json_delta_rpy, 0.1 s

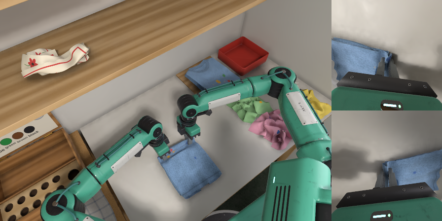R 510 -65 21, -18 9 -98, -98 0 18, 11. L 508 67 21, -17 -9 -98, 98 1 -17, 11. Base. Camera 120 223 938, 52 -26 -81, -52 -85 -7

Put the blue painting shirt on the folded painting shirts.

{"right": {"position": {"x": 0.0, "y": -0.2, "z": 6.0}, "rotation": {"roll": 0.1, "pitch": -1.3, "yaw": 0.0}, "grip": 0.05}, "left": {"position": {"x": 0.2, "y": 0.2, "z": 6.0}, "rotation": {"roll": 0.1, "pitch": -1.0, "yaw": 0.0}, "grip": 0.05}}
